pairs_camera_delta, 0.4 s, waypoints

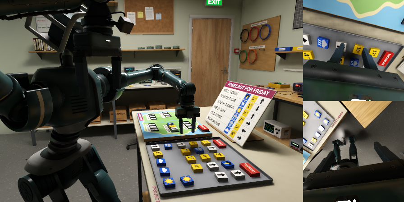R -116 -30 459, 2 98 22, -40 21 -89, 110. L 178 147 966, 3 98 22, 99 -6 14, 50. Base. Camera 433, -2 -98 -22

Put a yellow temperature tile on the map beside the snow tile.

R: position x=+0 y=+0 z=+0 rotation rx=+0.1 ry=+0.0 rz=+0.0 | L: position x=-12 y=+56 z=-153 rotation rx=-0.5 ry=+0.5 rz=+0.1
